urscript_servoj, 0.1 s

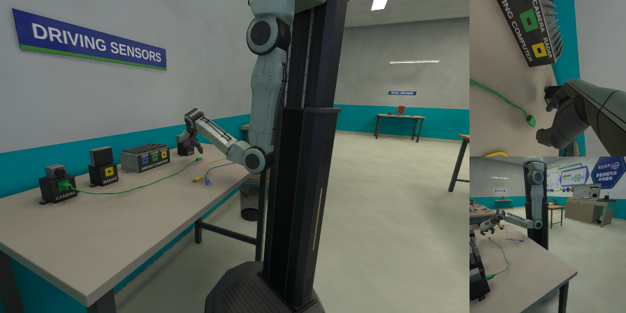R joints 65 -4 122 -33 -76 -18, 144 -466 62, -59 -26 -76, 40 -92 0, 27, tips 19 24 149, 20 89 150, 8 52 90, -13 48 79. Torso joints 637. Base. Camera 601 628 351, -52 -81 -26, -85 53 3
servoj([1.1400, -0.0667, 2.1258, -0.5761, -1.3288, -0.3055])
rq_move(195)
set_thumb([0.019, 0.024, 0.149])
set_index([0.020, 0.089, 0.150])
set_middle([0.008, 0.052, 0.090])
set_ring([-0.013, 0.048, 0.079])
set_torso([0.637])
set_base([0.000, 0.000, 0.0000])

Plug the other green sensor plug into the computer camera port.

servoj([1.1471, -0.0862, 2.1067, -0.5816, -1.2755, -0.3150])
rq_move(196)
set_middle([0.008, 0.053, 0.089])
set_base([0.000, 0.000, -0.0005])
